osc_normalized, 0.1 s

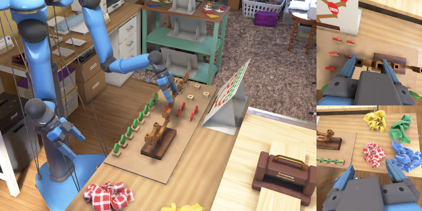R 389 -428 268, 61 16 -78, 26 -97 0, 94. L 583 157 206, 51 -6 -86, -1 -100 7, 71. Base. Camera 1058 -1230 1204, -30 75 -59, 92 39 3

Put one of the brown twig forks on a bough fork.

[0.000, 0.000, 0.000, 0.000, 0.000, 0.000, -1.00, 0.000, 0.000, 0.000, 0.000, 0.000, 0.000, -0.96, 0.000, 0.000, 0.000]
